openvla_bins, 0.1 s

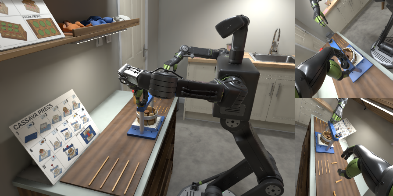R 152 -154 1481, -21 95 23, -75 -1 -67, 41, tips 15 19 124, 24 75 125, 6 75 125, -10 40 66, -21 40 59. L -31 29 1128, 0 92 39, -49 34 -80, 35, tips 15 -21 124, 24 -71 125, 6 -72 125, -10 -39 65, -21 -39 58. Base. Camera 699, 0 -91 -40

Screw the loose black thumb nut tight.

128 128 128 128 128 128 110 128 128 128 128 128 128 128 128 128 128 128 128 128 128 128 128 128 128 128 95 113 94 128 128 128 128 128 128 128 128 128 128 128 128 128 128 128 128 128 128
